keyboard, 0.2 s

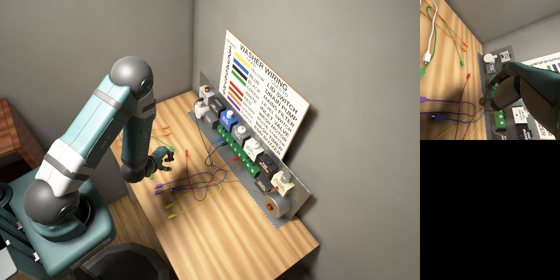R -93 976 598, 47 88 11, 16 -21 96, 15, tips 15 26 124, 15 68 125, 6 43 74. Base. Camera 1134, 6 80 59, 100 -7 0

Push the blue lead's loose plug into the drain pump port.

> f5 s18 k6 q8 l10
